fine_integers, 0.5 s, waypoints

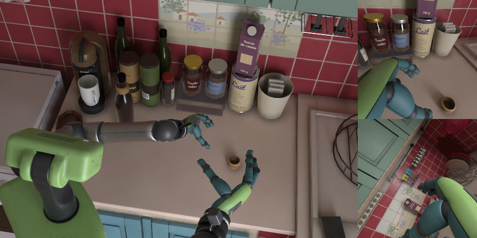R 422 -117 571, 32 95 6, 95 -32 -5, 96, tips 15 -12 123, 21 106 124, 4 106 125, -13 107 122, -28 104 102. L 627 216 143, 51 -40 -77, -62 -78 -1, 78, tips 15 -1 124, 24 -93 125, 6 -93 125, -10 -40 66, -22 -39 60. Camera -9 -577 1495, 34 52 -78, 85 -52 2
42220,-11704,57086,-14097,-9620,-14457,9600,1492,-1201,12307,2112,10563,12425,393,10632,12533,-1256,10666,12163,-2816,10435,10224,62652,21560,14336,26064,-9175,9550,7788,1516,-58,12449,2382,-9343,12543,594,-9349,12547,-1000,-4001,6635,-2151,-3933,5991

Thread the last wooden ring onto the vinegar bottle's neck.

42210,-11690,57088,-14089,-9625,-14450,9600,1492,-1200,12307,2112,10562,12425,393,10631,12533,-1256,10666,12164,-2816,10434,10224,66636,16738,6550,25458,-9606,9906,7778,1503,-68,12451,2373,-9285,12533,590,-9365,12548,-1008,-4065,6571,-2129,-3934,6003
